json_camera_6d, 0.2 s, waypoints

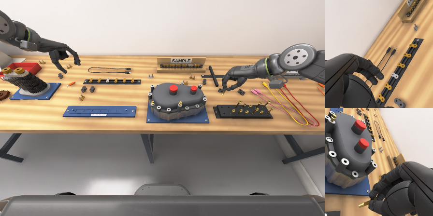R 267 -83 493, -9 54 83, -81 -53 26, 1, tips 13 32 104, 20 45 105, 6 46 106, -8 34 49, -18 34 44. L -360 -164 473, 1 60 80, -39 73 -56, 46, tips 13 -10 104, 20 -69 105, 5 -68 105, -8 -34 55, -18 -33 50. Base. Head 0 53. Camera 1349, 0 -60 -80
{"right": {"position": [0.267, -0.083, 0.493], "rotation": [-0.585, 0.648, -0.487, -0.806, -0.532, 0.259], "gripper": 0.001, "thumb": [0.013, 0.032, 0.104], "index": [0.020, 0.045, 0.105], "middle": [0.006, 0.046, 0.106], "ring": [-0.008, 0.034, 0.049], "little": [-0.018, 0.034, 0.044]}, "left": {"position": [-0.360, -0.164, 0.473], "rotation": [0.921, 0.308, -0.240, -0.390, 0.735, -0.555], "gripper": 0.046, "thumb": [0.013, -0.010, 0.104], "index": [0.020, -0.069, 0.105], "middle": [0.005, -0.068, 0.105], "ring": [-0.008, -0.034, 0.055], "little": [-0.018, -0.033, 0.050]}, "base": [0.000, 0.000, 0.000], "head": [0.002, 0.921]}

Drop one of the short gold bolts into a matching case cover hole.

{"right": {"position": [0.207, -0.125, 0.487], "rotation": [-0.593, 0.646, -0.480, -0.800, -0.539, 0.263], "gripper": 0.000, "thumb": [0.013, 0.039, 0.102], "index": [0.019, 0.043, 0.104], "middle": [0.005, 0.042, 0.103], "ring": [-0.008, 0.034, 0.049], "little": [-0.018, 0.034, 0.044]}, "left": {"position": [-0.361, -0.164, 0.473], "rotation": [0.918, 0.315, -0.241, -0.397, 0.732, -0.553], "gripper": 0.046, "thumb": [0.012, -0.010, 0.104], "index": [0.020, -0.069, 0.105], "middle": [0.005, -0.069, 0.105], "ring": [-0.008, -0.033, 0.055], "little": [-0.017, -0.033, 0.049]}, "base": [0.000, 0.001, 0.000], "head": [0.001, 0.921]}
